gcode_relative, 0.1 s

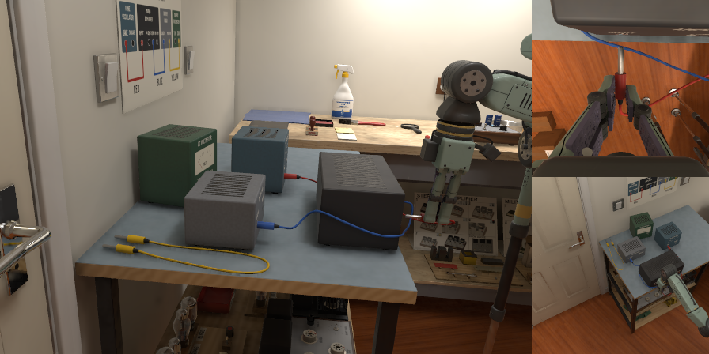R 718 233 75, 5 -2 -100, -33 -94 0, 13. Base. Camera 1240 902 386, -25 -92 -31, -97 25 4

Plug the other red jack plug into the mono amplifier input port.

G91 G1 X0.3 Y0.1 Z-1.3 A0.0 B0.0 C0.0 S0.1
